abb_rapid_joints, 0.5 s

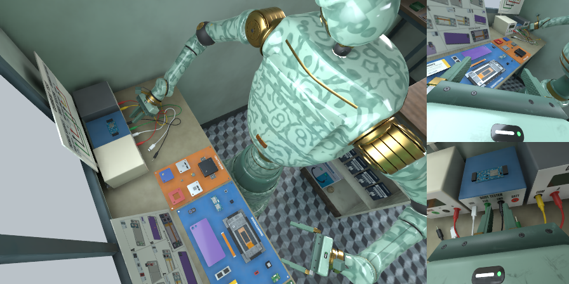R joints 10 57 -39 84 -5 -18 -102, 499 -447 65, 83 0 -55, 0 -100 0, 22. L joints -46 40 25 111 -71 66 -114, 264 329 176, 54 -79 -29, -82 -58 3, 110. Torso joints 479. Base. Camera 536 182 961, -29 -34 -90, -84 54 7
T_ROB_R: MoveAbsJ [10.4,57.2,-39.5,83.9,-4.9,-17.7,-101.6], vmax, fine, tool0;
T_ROB_R: g_MoveTo 22.1;
T_ROB_L: MoveAbsJ [-45.6,40.4,24.7,110.9,-71.1,66.5,-114.4], vmax, fine, tool0;
T_ROB_L: g_MoveTo 110.0;
Set_torso [478.8];
Set_base [0.0,0.0,0.0];

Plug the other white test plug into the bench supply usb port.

T_ROB_R: MoveAbsJ [14.8,61.5,-51.5,94.3,-5.7,-12.3,-107.8], vmax, fine, tool0;
T_ROB_R: g_MoveTo 30.1;
Set_base [0.2,0.0,0.0];
